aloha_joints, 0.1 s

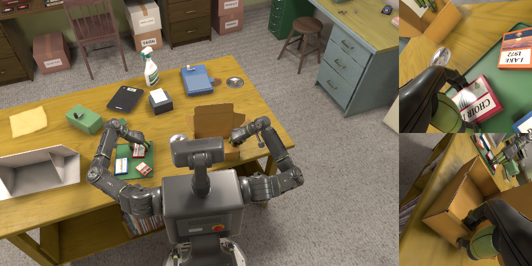R joints 31 44 -17 103 81 -87 -65, 468 -237 812, 27 1 -96, 0 100 1, 5, tips 15 36 124, 23 56 125, 7 56 125, -10 43 56, -22 41 51. L joints 60 45 -53 64 101 -86 -86, 531 287 779, 7 -1 -100, 11 99 0, 63, tips 15 -5 125, 23 -83 125, 6 -83 125, -10 -41 57, -21 -41 52. Torso joints 314. Base. Camera -540 41 2125, 65 -5 -76, -12 -99 -3
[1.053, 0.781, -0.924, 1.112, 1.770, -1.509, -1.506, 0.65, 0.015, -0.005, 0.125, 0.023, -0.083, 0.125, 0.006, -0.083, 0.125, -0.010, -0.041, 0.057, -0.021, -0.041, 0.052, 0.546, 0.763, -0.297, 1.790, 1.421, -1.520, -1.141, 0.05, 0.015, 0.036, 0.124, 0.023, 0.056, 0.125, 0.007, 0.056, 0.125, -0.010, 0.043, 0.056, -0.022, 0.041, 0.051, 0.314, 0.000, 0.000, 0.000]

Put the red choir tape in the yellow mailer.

[1.098, 0.801, -0.955, 1.144, 1.797, -1.517, -1.469, 0.50, 0.015, -0.020, 0.125, 0.023, -0.075, 0.125, 0.006, -0.076, 0.124, -0.010, -0.042, 0.056, -0.021, -0.041, 0.052, 0.546, 0.764, -0.296, 1.792, 1.422, -1.521, -1.140, 0.00, 0.015, 0.048, 0.120, 0.022, 0.050, 0.123, 0.006, 0.050, 0.123, -0.011, 0.042, 0.056, -0.021, 0.041, 0.052, 0.314, 0.000, 0.000, 0.000]
